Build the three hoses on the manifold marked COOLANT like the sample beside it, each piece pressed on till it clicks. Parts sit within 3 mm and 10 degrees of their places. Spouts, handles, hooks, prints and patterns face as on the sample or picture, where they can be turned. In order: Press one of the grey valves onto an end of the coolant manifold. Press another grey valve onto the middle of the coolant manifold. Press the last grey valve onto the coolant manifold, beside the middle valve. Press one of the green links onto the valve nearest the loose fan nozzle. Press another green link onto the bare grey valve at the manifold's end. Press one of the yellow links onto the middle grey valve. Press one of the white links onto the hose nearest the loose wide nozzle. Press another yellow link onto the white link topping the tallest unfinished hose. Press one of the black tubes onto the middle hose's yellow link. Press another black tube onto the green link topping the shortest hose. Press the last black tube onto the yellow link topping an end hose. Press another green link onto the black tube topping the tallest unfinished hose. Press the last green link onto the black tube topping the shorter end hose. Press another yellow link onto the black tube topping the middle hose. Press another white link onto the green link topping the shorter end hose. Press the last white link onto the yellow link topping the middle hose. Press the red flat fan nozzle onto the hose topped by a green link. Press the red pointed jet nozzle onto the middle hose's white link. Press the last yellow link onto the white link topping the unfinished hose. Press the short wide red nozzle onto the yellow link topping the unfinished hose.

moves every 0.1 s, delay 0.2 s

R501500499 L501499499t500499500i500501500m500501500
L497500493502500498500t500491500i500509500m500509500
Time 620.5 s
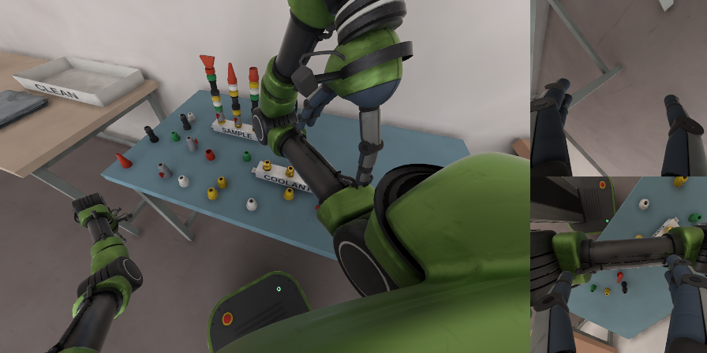C553 R527551307500600500457500590126t500425646i512574647m488574647e506574353 L329700333466588533535545418126t500575645i512426647m488426647e401634266

L490502483506500495500t500488500i500512500m500512500
L485502474510499494500t500489500i500511500m500511500
L484499469513499495500t500489500i500511500m500511500
L495493482509500500500t500489500i500511500m500511500
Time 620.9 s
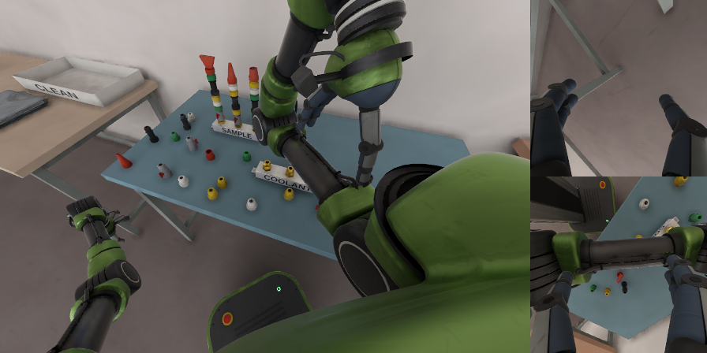C553 R527551307500600500457500590126t500425646i512574647m488574647e506574353 L326701327470587540538549422107t500563646i512438647m488438647e400636262

L510488505501500507500t500489500i500511500m500511500
L519486521495500511500t500489500i500511500m500511500
L519488523494500510500t500489500i500511500m500511500
L513492515496500507500t500489500i500511500m500511500
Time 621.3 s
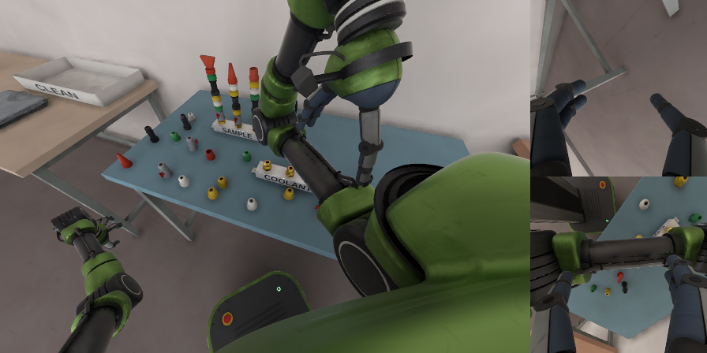C553 R527551307500600500457500590126t500425646i512574647m488574647e506574353 L327698328466584542535553423084t500551646i512450647m488450647e404640258

Lt500489500i500511500m500511500
L502497502t500489500i500512500m500512500
Lt500495499i500504499m500504499
Lt500479495i500516497m500516497
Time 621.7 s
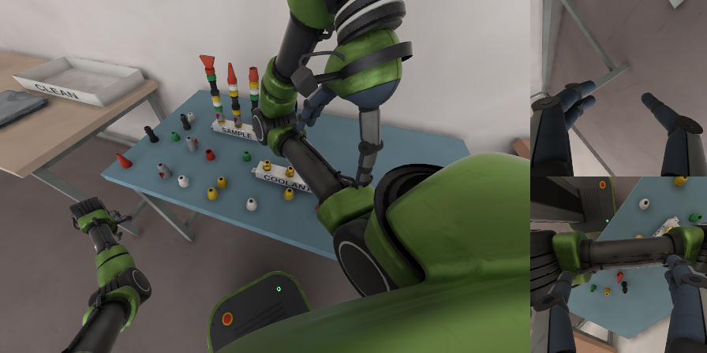C553 R527551307500600500457500590126t500425646i512574647m488574647e506574353 L330696331460583539532553421055t500537646i512465647m488465647e406641260

Lt500496499i500503499m500503499
Lt500481495i500515497m500515497
Lt500506502i500497501m500497501
L501499499
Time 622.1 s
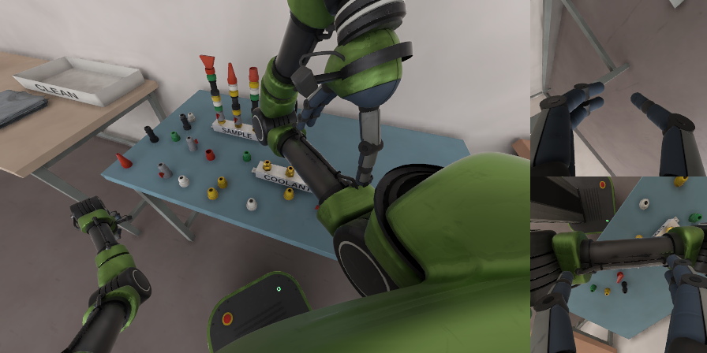C553 R527551307500600500457500590126t500425646i512574647m488574647e506574353 L330696331461583539532553421036t500526643i512473645m488473645e406641260

Li500493502m500493502
Lt500505501
hold
hold
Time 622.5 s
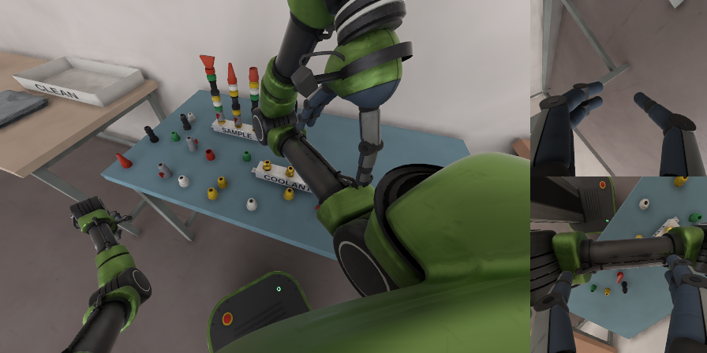C553 R527551307500600500457500590126t500425646i512574647m488574647e506574353 L330696331461583539532553421045t500532645i512469647m488469647e406641260

R501499499 L501498499
R501497499 L501496499
R501492499e500494500 L501491499e499491502
R501486499e500489500 L500486500e499484502
R501481499e500483500 L500479500e499477502
R501476499e500479500 L500475500e499475502
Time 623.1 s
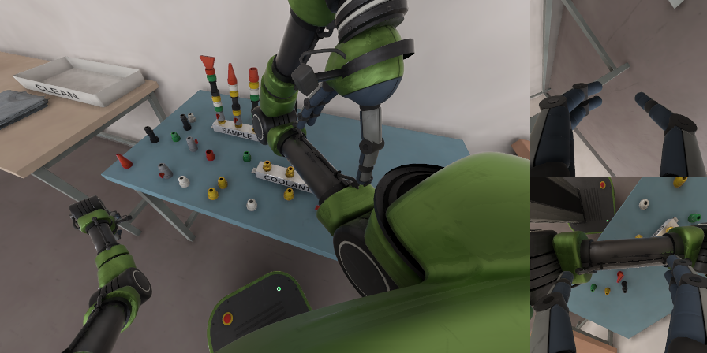C553 R527551307500600500457500590126t500425646i512574647m488574647e506574353 L330696331461583539532553421045t500532645i512469647m488469647e406641260

R501471499e500473500 L501470499e499474502
R501468499e500469500 L501467499e499473502
R501470499e500472500 L501469499e499473501
R501472499e500475500 L500472500e499473502
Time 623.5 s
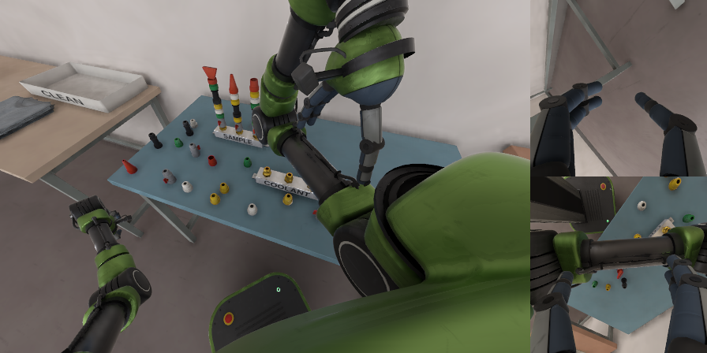C553 R527550307500600500457500590126t500425646i512574647m488574647e506573353 L330695331461583539532553421045t500532645i512469647m488469647e406641260

R501474500e500476500 L500474500e499473502
R501474500e500476500 L500473500e499473502
R501475499e500477500 L501474499e499473501
R501474499e500476500 L501473499e499473501
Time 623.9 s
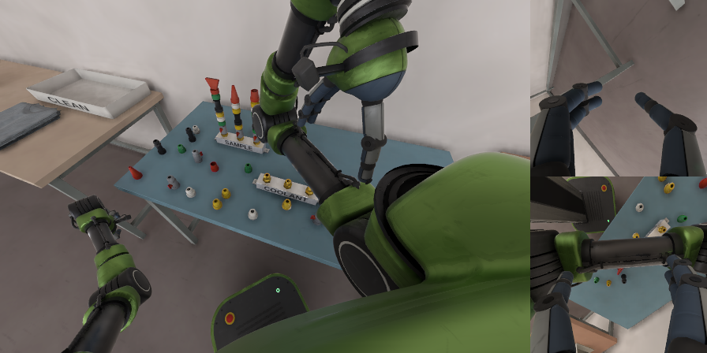C553 R527549307500600500457500590126t500425646i512574647m488574647e506572353 L330694331461583539532553421045t500532645i512469647m488469647e406641260

R501474499e500476500 L501473499e499473501
R501474499e500476500 L501473499e499473502
R501474499e500476500 L501473499e499473502
R501473499e500475500 L501473500e499473502
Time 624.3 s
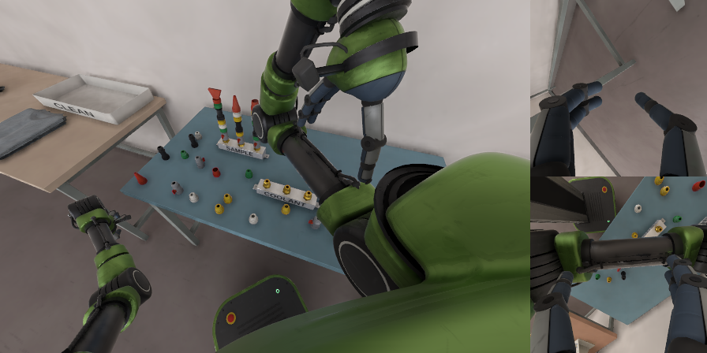C553 R527549307500600500457500590126t500425646i512574647m488574647e506572353 L330694331461583539532553421045t500532645i512469647m488469647e406641260

R501474499e500477500 L500474500e499473502
R501475499e500477500 L500474500e499473502
R501475499e500477500 L500474499e499473502
R501475499e500477500 L501474499e499473501
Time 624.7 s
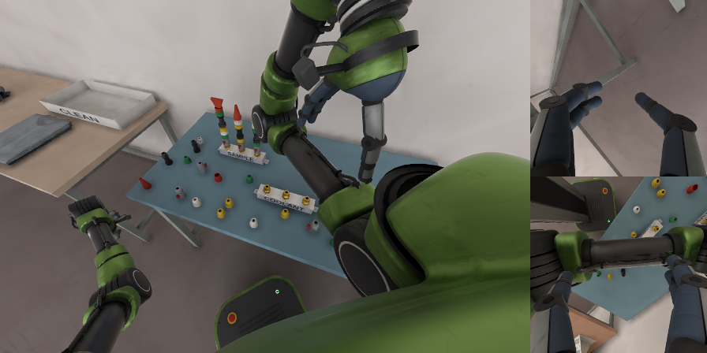C553 R527549307500600500457500590126t500425646i512574647m488574647e506572353 L330694331461583539532553421045t500532645i512469647m488469647e406641260

R501474499e500476500 L501473499e499473501
R501474499e500476500 L501473499e499473502
R501474499e500476500 L501473499e499473502
R501474499e500476500 L501473499e499473502
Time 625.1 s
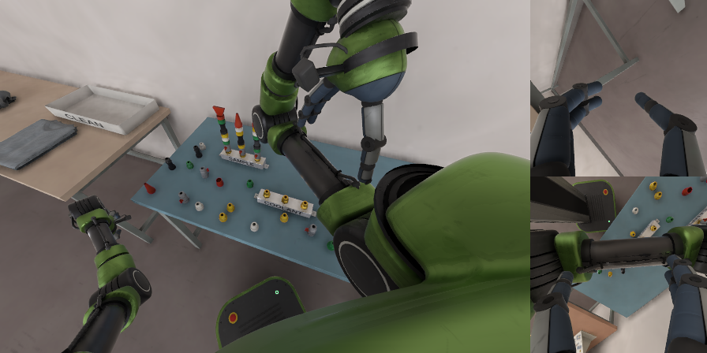C553 R527550307500600500457500590126t500425646i512574647m488574647e506572353 L330694331461583539532553421045t500532645i512469647m488469647e406641260

R501474499e500477500 L501474500e499473502
R501477499e500479500 L501476500e499473502
R501482499e500484499 L501481500e499474502
R501488499 L500486499e499480502
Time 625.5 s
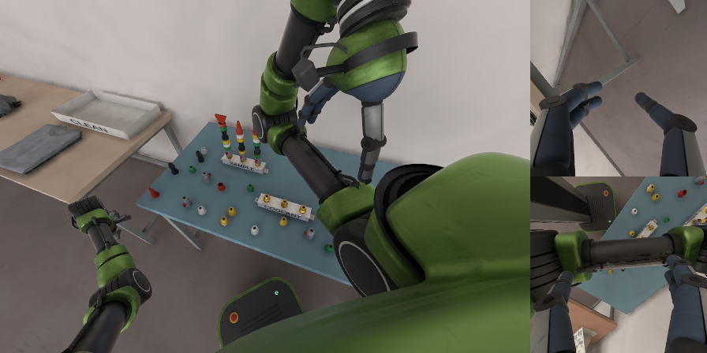C553 R527550307500600500457500590126t500425646i512574647m488574647e506573353 L330695331461583539532553421045t500532645i512469647m488469647e406641260

hold
R501497499
hold
hold
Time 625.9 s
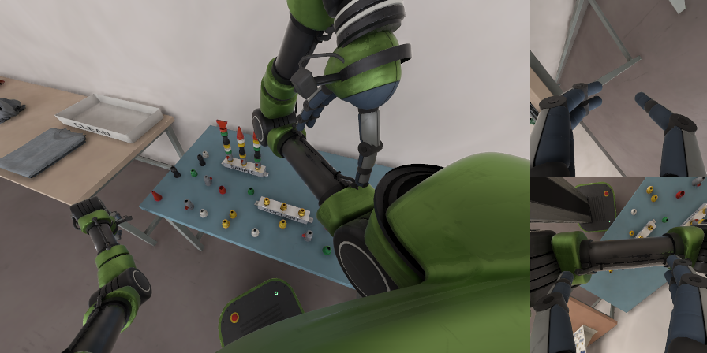C553 R527552307500600500457500590126t500425646i512574647m488574647e506575353 L330696331461583539532553421045t500532645i512469647m488469647e406641260

R501498499 L501497499
R502494499e500497500 L501494499e499494502
R502489499e500492500 L501489499e499489502
R501484499e500486500 L501483500e499482502
R501479498e500481500 L501478500e499477502
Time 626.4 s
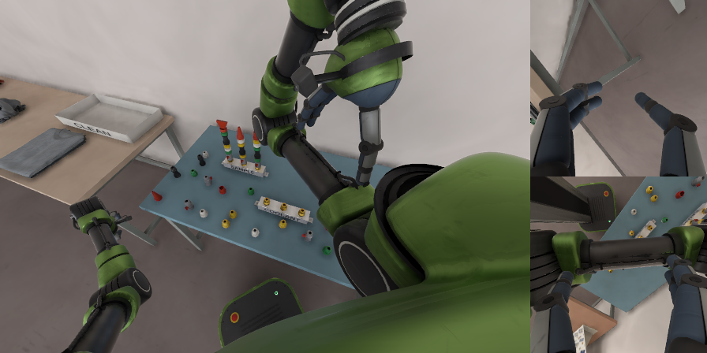C553 R527551307500600500457500590126t500425646i512574647m488574647e506574353 L330696331461583539532553421045t500532645i512469647m488469647e406641260

R501474498e500476500 L501473500e499474502
R501469499e500471500 L501468499e499473502
R501469499e500471500 L501468499e499473502
R501471499e500473500 L501470499e499473502
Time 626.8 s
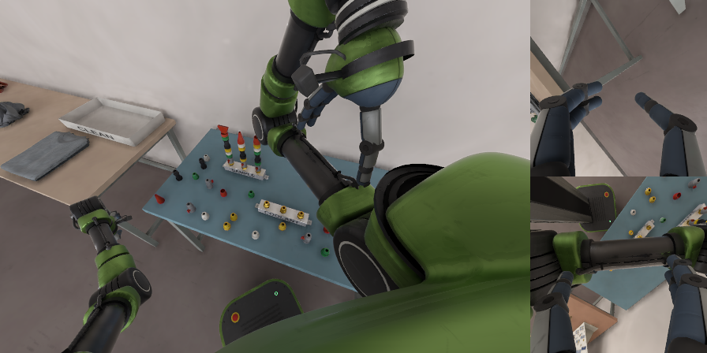C553 R527550307500600500457500590126t500425646i512574647m488574647e506573353 L330695331461583540532553421045t500532645i512469647m488469647e406641260

R501473499e500476500 L501473499e499473502
R501474499e500476500 L501473499e499473502
R501474499e500476500 L501473499e499473502
R502473499e500475500 L501472499e499473502
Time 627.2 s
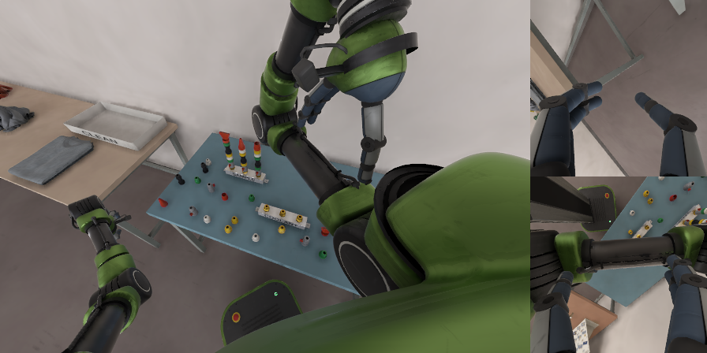C553 R527550307500600500457500590126t500425646i512574647m488574647e506572353 L330694331461583539532553421045t500532645i512469647m488469647e406641260

R502474499e500476500 L501473499e499473502
R501474499e500476500 L500473499e499472502
R501473499e500476500 L500473499e499472502
R501474499e500476500 L500473500e499472502
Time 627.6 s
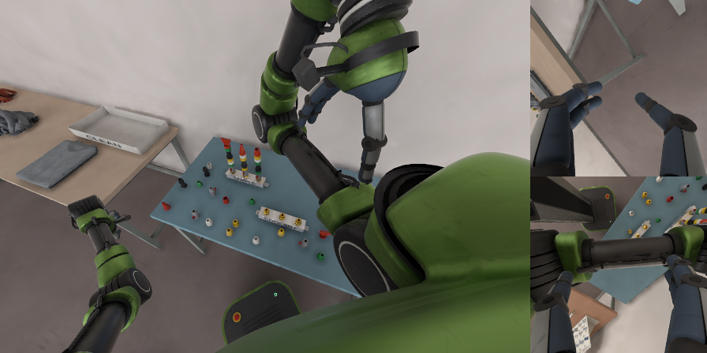C553 R527549307500600500457500590126t500425646i512574647m488574647e506572353 L330694331461583539532553421045t500532645i512469647m488469647e407641260

R501474499e500476500 L501473500e499473502
R501475499e500478500 L501474499e499473502
R501475499e500477500 L501474499e499473502
R502475498e500477500 L501474499e499473502
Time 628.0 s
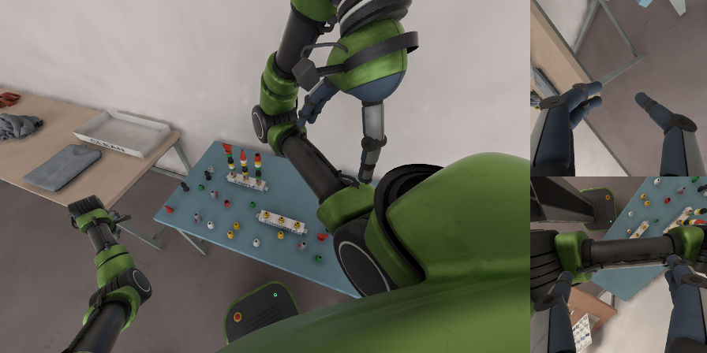C553 R527549307500600500457500590126t500425646i512574647m488574647e506572353 L330694331461583540532553421045t500532645i512469647m488469647e406641260

R502474498e500476500 L501473499e499473502
R501474499e500477500 L501474499e499473502
R501473499e500476500 L501473499e499473502
R501475499e500478500 L501474499e499473502
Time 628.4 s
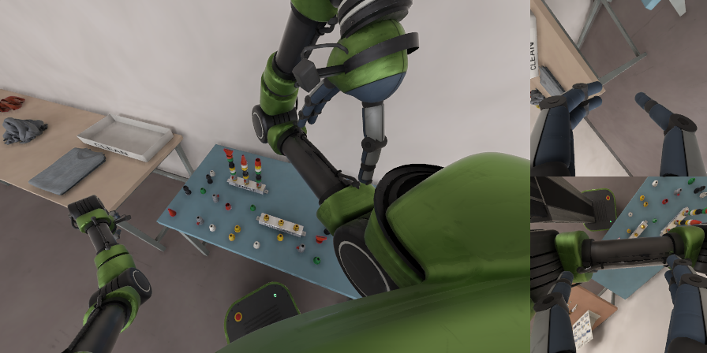C553 R527550307500600500457500590126t500425646i512574647m488574647e506573353 L330694331461583539532553421045t500532645i512469647m488469647e406642260

R501474499e500477500 L501473499e499473502
R501476499e500478500 L501475499e499473502
R501478499e500481499 L501478499e499473502
R502483498e500486499 L501483499e499475502
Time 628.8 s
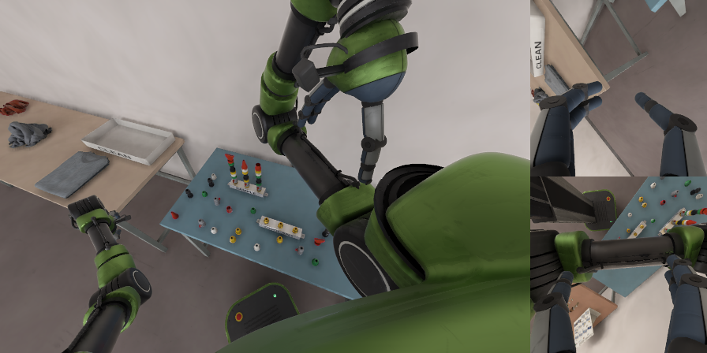C553 R527550307500600500457500590126t500425646i512574647m488574647e506572353 L330694331461583539532553421045t500532645i512469647m488469647e407641260

R502489498 L501488499e499483502
hold
R501498499
hold
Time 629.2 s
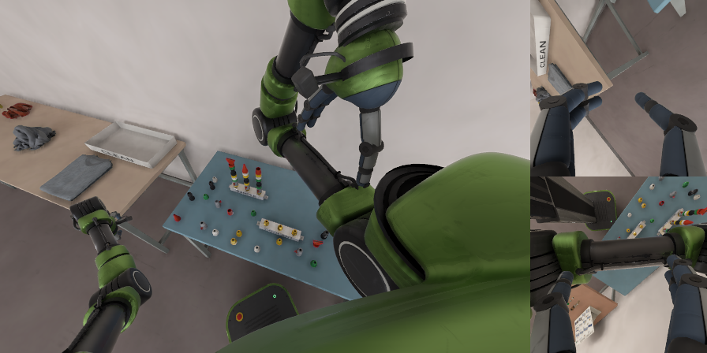C553 R527552307500600500457500590126t500425646i512574647m488574647e506574353 L330696331461583539532553421045t500532645i512469647m488469647e407641260

hold
hold
hold
R488505499493501503500t500506500i500494500m500494500 L509501494499494499500
R472513499485502506500t500512500i500488500m500488500 L517503488497487497500
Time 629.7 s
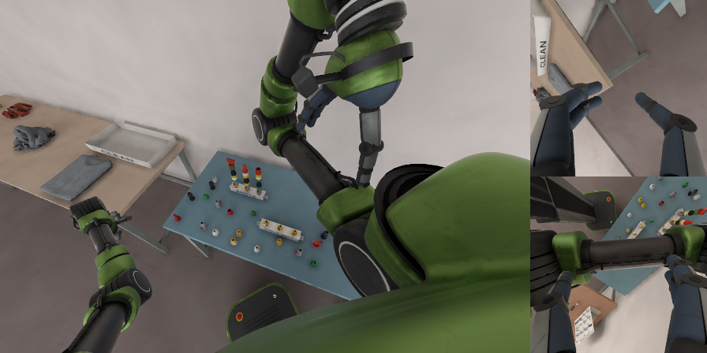C553 R527551307500600500457500590126t500425646i512574647m488574647e506574353 L330696331461583539532553421045t500532645i512469647m488469647e407641260

R452522499475504509500i500489500m500489500 L527507480496478495500
R438528499467506510500t500511499i500490499m500490499 L534509475496472493500
R426534497462508511500t500511500i500489500m500489500 L540512470500468494500
R421538495459510511500t500511500i500489500m500489500 L543512467504466495500
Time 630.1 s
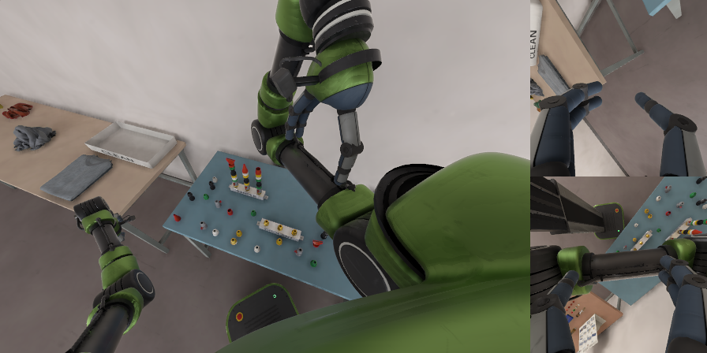C553 R515556306493598480459516590108t500436646i512562647m488562647e504592348 L336698326458586530548549427046t500532645i512469647m488469647e410644258

R419541492459512510500t500512500i500488500m500488500 L543513465507464495500
R419543491459514509500t500511500i500489500m500489500 L542512465508464493500
R419545490460516508500t500511500i500489500m500489500 L541512466507464491500
R419547490461518507500t500512500i500488500m500488500 L540512467506465489500
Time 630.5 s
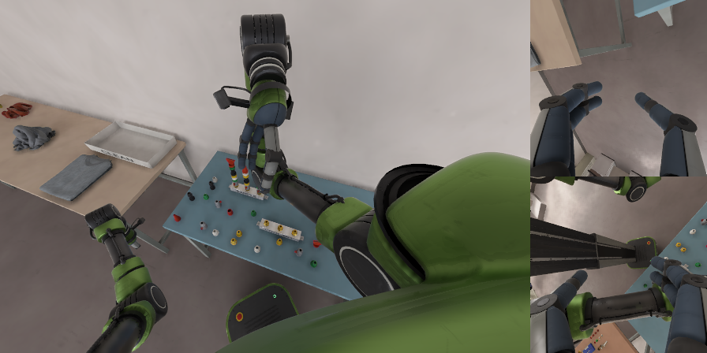C553 R488569303478575438465553577082t500450646i512549647m488549647e506623330 L351703315454588515576547455046t500532645i512469647m488469647e421652247

R420548491462521506500t500512500i500488500m500488500 L540512468504465487500
R420549493463524505500t500504500i500497500m500497500 L540512468503465485500
R421549497465528504500t500519495i500485497m500485497 L541512467501466483500
R423551502468532503500t500502500i500498500m500498500 L541512466500467482500
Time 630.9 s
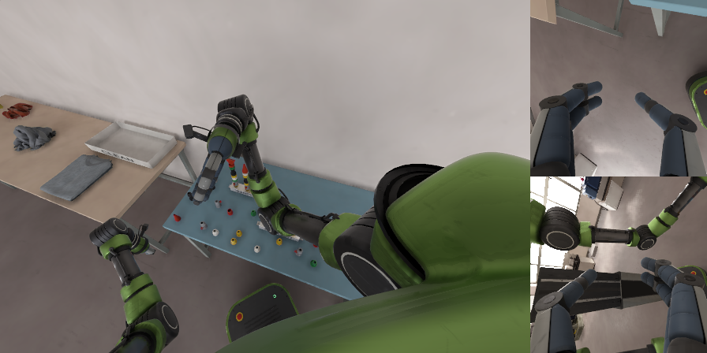C553 R458584300458538417474582551055t500464646i512536647m488536647e513644307 L365707303463593503593538495046t500532645i512469647m488469647e429656237

R426553509471535501500t500518495i500485497m500485497 L538511468500470485500
R429555517473538499500t500495502i500502501m500502501 L534510472502474489500
R435558525476540496500 L526508479503480493500
R442562532479541492500 L519505485503485496500
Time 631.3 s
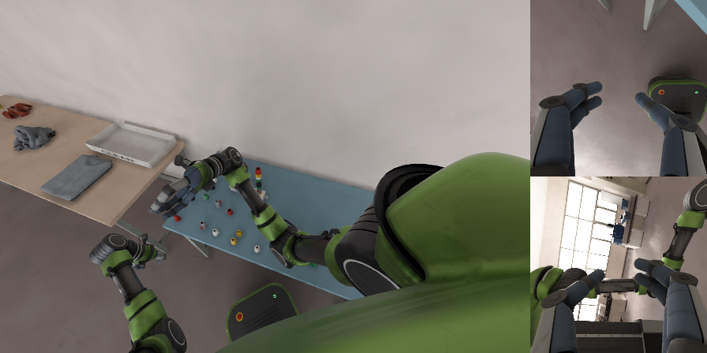C553 R427603303425503434486597520031t500477643i512525645m488525645e523654288 L380712291484598493592518535046t500532645i512469647m488469647e436658229

R450566537481541488500 L511502491502491498500
R458570539483540484500
R467575539485538481500
R475578537486536477500
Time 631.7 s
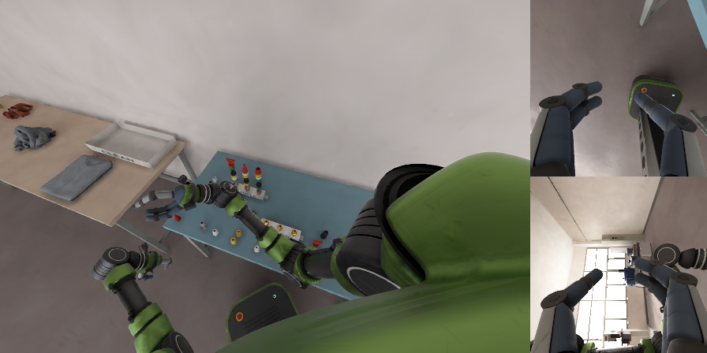C553 R409622314405500469500600501045t500468646i512530646m488530646e530657279 L385714287488599494587513548046t500532645i512469647m488469647e440659224

R484582533487533474500
R492582527488529472500
R499569518490523475500
R503553510492516479500
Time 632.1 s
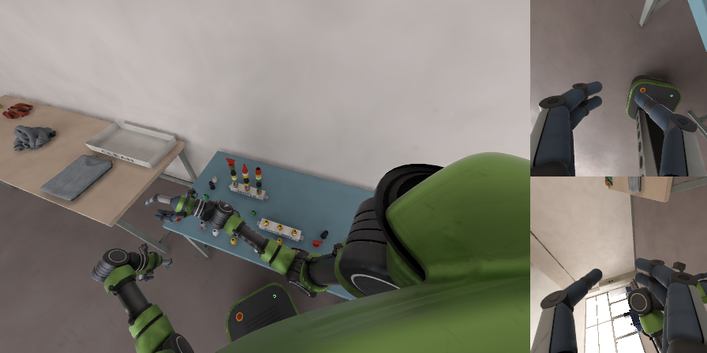C553 R400654329405529511526594477045t500468646i512531647m488531647e533658275 L385714287488599494587513548046t500532645i512469647m488469647e440659224

R505541505494512483500
R505537503494510485500
R507541501494510483500
R512555495491511475500
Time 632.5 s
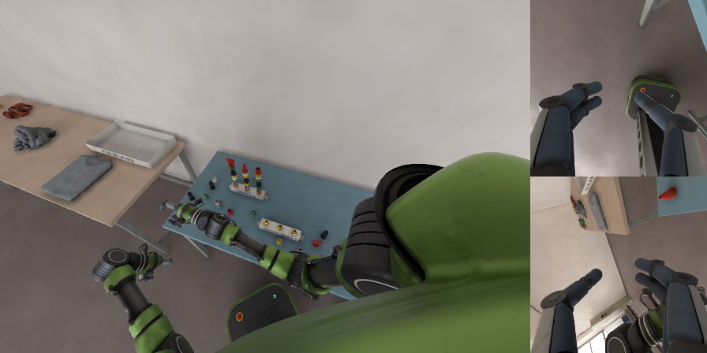C553 R401670332416549522540584465045t500468646i512531647m488531647e532658274 L385714287488599494587513548046t500532645i512469647m488469647e440659224

R519568487488511467500
R525574474485508461500
R531570464484505459500
R536561454482502458500
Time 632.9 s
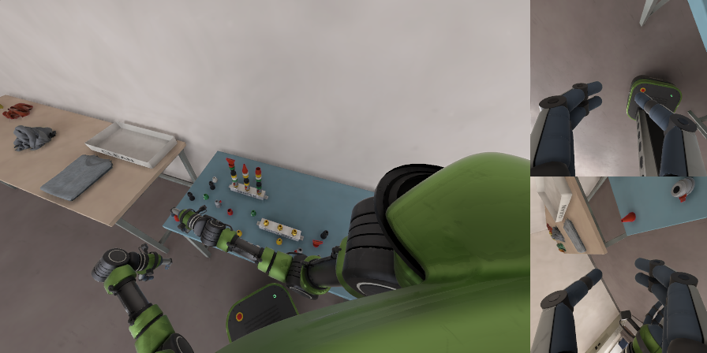C553 R407694329444579524561559447045t500468646i512531647m488531647e530658274 L385714287488599494587513548046t500532645i512469647m488469647e440659224

R538550449482499460500
R537536448483496464500
R533524453485494469500
R526512463488494477500
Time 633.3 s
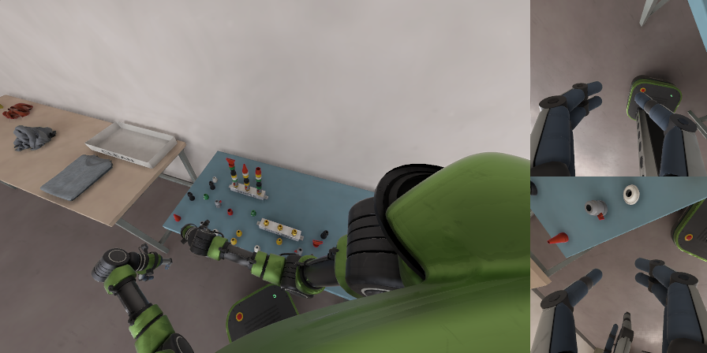C553 R419713314482598508577519439045t500468646i512531647m488531647e525657274 L385714287488599494587513548046t500532645i512469647m488469647e440659224

R518506474491496484500
R510502486
R505500494498499496500
hold
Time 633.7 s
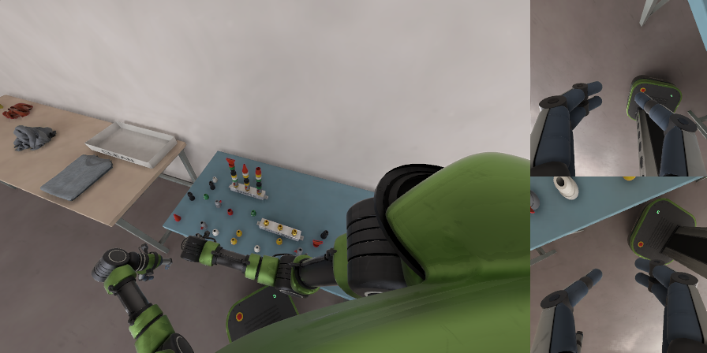C553 R428718302509599494582489444045t500468646i512531647m488531647e521656274 L385714287488599494587513548046t500532645i512469647m488469647e440659224

hold
hold
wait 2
R502499500
hold
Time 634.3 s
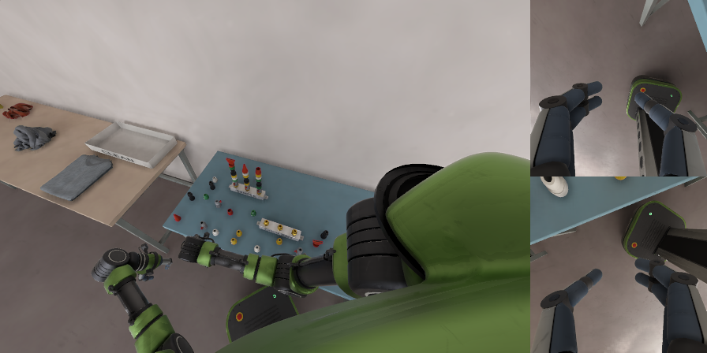C553 R429718301511599493582487445045t500468646i512531647m488531647e521656274 L385714287488599494587513548046t500532645i512469647m488469647e440659224

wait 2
B501501499
B504505493
B509512482
B516519470
B522526460
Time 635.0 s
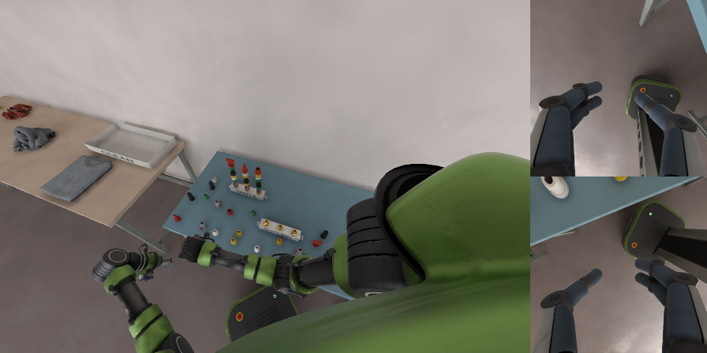C553 R428718301511599493582487445045t500468646i512531647m488531647e519656274 L385713287488599494587513548046t500532645i512469647m488469647e438659225

B527532451
B532538442
B536542435
B540545429
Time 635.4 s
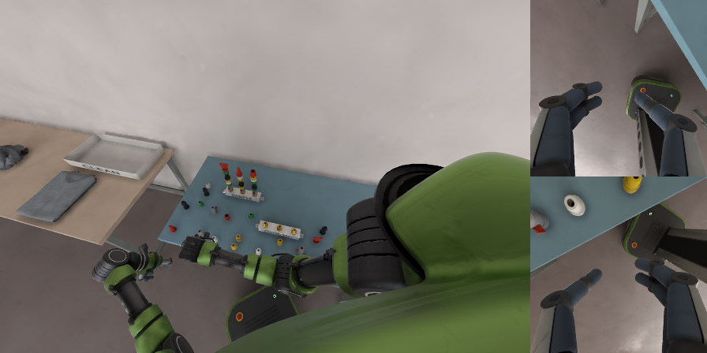C553 R428718301511599493582487445045t500468646i512531647m488531647e518656275 L385714288488599494587513548046t500532645i512469647m488469647e437659227

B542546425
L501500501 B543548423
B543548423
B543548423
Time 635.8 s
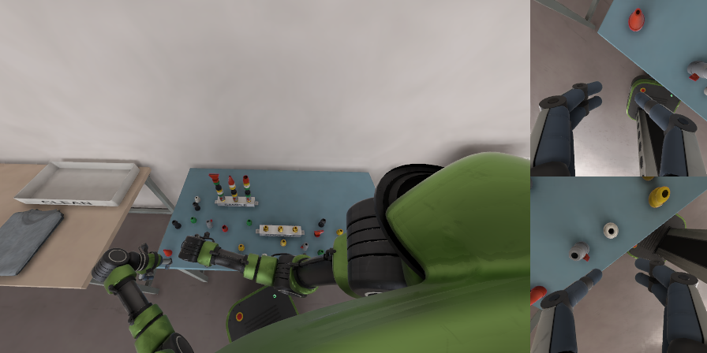C553 R429718302511599493582487445045t500468646i512531647m488531647e519656275 L385714288488599494587513548046t500532645i512469647m488469647e437659228

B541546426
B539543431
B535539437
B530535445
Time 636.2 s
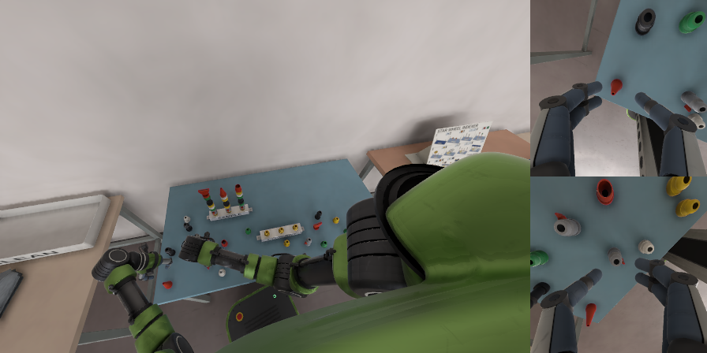C553 R429718301511599493582487445045t500468646i512531647m488531647e520656274 L386714288489599494587513548046t500532645i512469647m488469647e438659227

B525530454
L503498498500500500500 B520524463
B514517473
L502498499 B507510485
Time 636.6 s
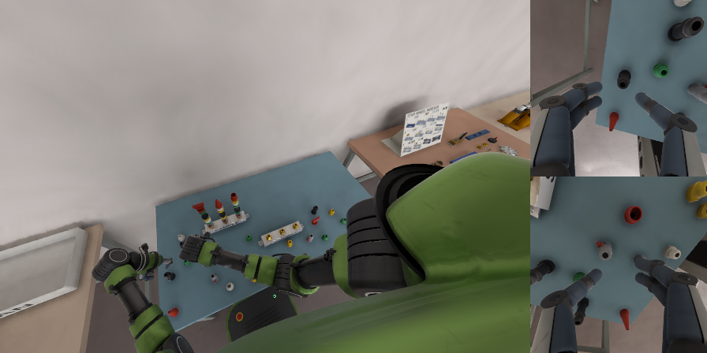C553 R430718301511599493582487445045t500468646i512531647m488531647e522656273 L386714287489599493587513548046t500532645i512469647m488469647e440659225

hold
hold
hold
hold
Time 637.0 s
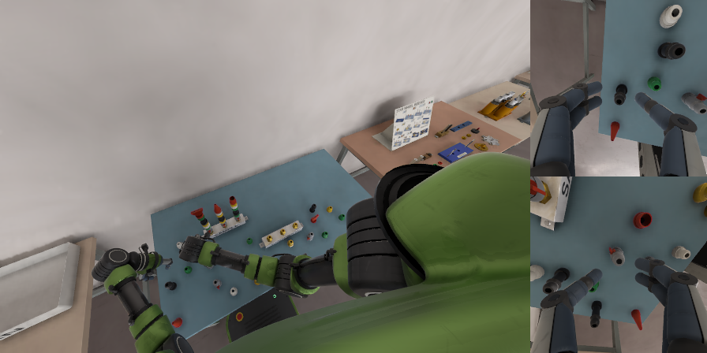C553 R430718301511599493582487445045t500468646i512531647m488531647e522656274 L386714287489599493587513548046t500532645i512469647m488469647e441659224

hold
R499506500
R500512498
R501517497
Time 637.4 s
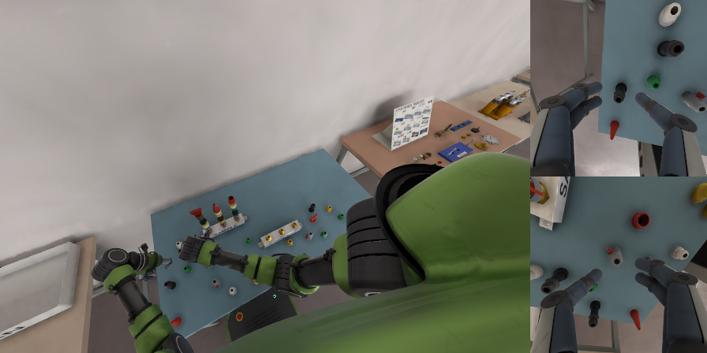C553 R429718301511599493582487445045t500468646i512531647m488531647e521656274 L385714287489599493587513548046t500532645i512469647m488469647e440659224

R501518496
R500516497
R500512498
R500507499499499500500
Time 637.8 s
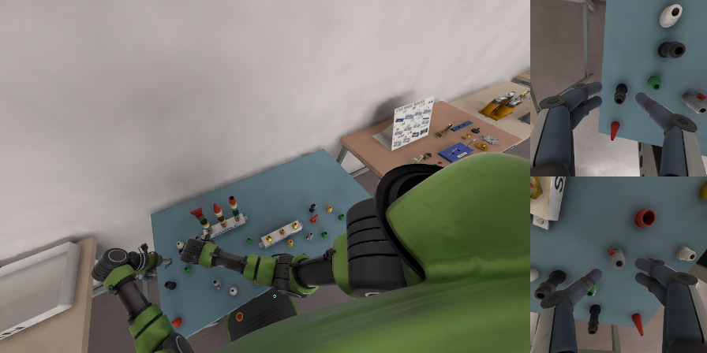C553 R429724300511599493582487445045t500468646i512531647m488531647e520656274 L385714287489599493587513548046t500532645i512469647m488469647e440659224

hold
hold
hold
hold
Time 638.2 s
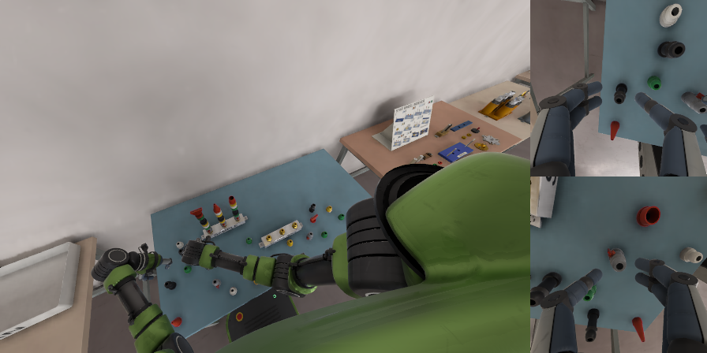C553 R428727300511599492583486445045t500468646i512531647m488531647e520655274 L385714287489599493587513548046t500532645i512469647m488469647e440659224

hold
hold
hold
R502499499
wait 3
R502509500501501501500t500504500i500496500m500496500
